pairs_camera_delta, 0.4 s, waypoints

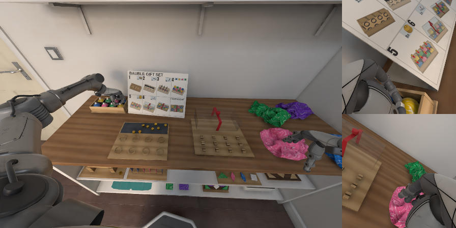R 491 153 449, 0 74 67, 24 -65 72, 104, tips 9 -10 133, 25 112 135, 6 113 135, -11 113 131. L -381 -75 852, 4 73 68, -75 47 -47, 1, tips 18 -38 122, 19 -62 124, 7 -48 68, -12 -47 60. Base. Head 14 42. Camera 1373, 0 -74 -67

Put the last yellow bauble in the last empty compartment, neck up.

R: position x=+0 y=+0 z=+0 thumb thumb_x=+0 thumb_y=+0 thumb_z=+0 index index_x=+0 index_y=+0 index_z=+0 ring ring_x=+0 ring_y=+0 ring_z=+0 | L: position x=+0 y=+2 z=+2 rotation rx=+0.1 ry=-0.1 rz=+0.0 grip=+3 thumb thumb_x=+0 thumb_y=+3 thumb_z=+0 index index_x=+0 index_y=-2 index_z=+0 middle middle_x=+0 middle_y=+0 middle_z=+0 ring ring_x=+0 ring_y=+1 ring_z=+0 | base forward=+0 left=+0 turn_left=+0.0
